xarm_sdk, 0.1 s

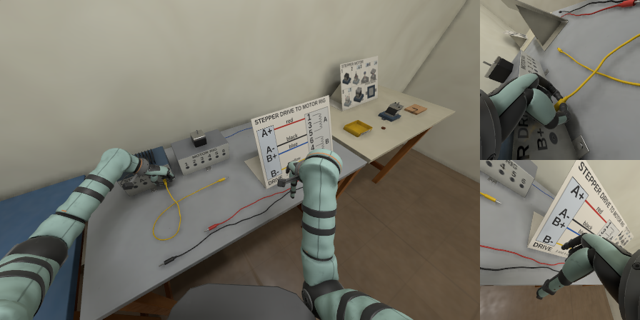R 450 -149 148, 0 0 -100, 100 0 0, 61, tips 13 -11 103, 13 89 104, 5 37 63. L 511 329 36, 0 0 -100, -52 85 0, 2, tips 15 -28 91, 16 -47 91, 5 -38 53. Base. Camera 105 5 598, 70 3 -71, 4 -100 0
right.set_servo_cartesian([449.6, -149.2, 147.7, -179.9, 0.1, 90.0])
right.set_gripper_position(641)
right.move_thumb(12.7, -10.6, 103.2)
right.move_index(13.0, 88.8, 103.9)
right.move_middle(4.8, 36.8, 62.7)
left.set_servo_cartesian([510.6, 329.2, 36.0, -179.9, 0.2, -148.6])
left.set_gripper_position(17)
left.move_thumb(15.2, -27.9, 90.6)
left.move_index(15.6, -46.7, 91.3)
left.move_middle(5.0, -37.5, 52.8)
base.move(0.0, 0.0, 0.0)

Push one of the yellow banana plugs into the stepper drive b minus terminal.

right.set_gripper_position(638)
right.move_thumb(12.6, -10.2, 103.3)
right.move_index(12.9, 88.9, 104.2)
right.move_middle(4.7, 36.8, 62.6)
left.set_servo_cartesian([512.6, 331.1, 37.6, -180.2, 3.2, -148.9])
left.set_gripper_position(0)
left.move_thumb(17.7, -49.0, 77.0)
left.move_index(20.1, -27.7, 75.8)
left.move_middle(5.0, -37.1, 53.5)
